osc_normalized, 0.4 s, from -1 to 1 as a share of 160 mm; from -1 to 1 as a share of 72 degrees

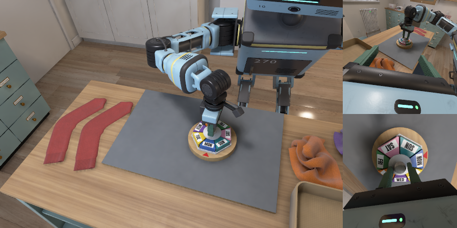R 534 -242 892, 0 -1 -100, 99 -17 1, 38. L 408 189 1072, 40 -88 -24, -91 -39 -12, 110. Base. Camera 1101 -201 1600, -64 -21 -74, -21 97 -9

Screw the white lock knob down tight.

[-0.001, 0.000, 0.002, 0.000, 0.002, 0.594, 0.56, 0.000, 0.000, 0.000, 0.000, 0.000, 0.000, -1.00, 0.000, 0.000, 0.000]
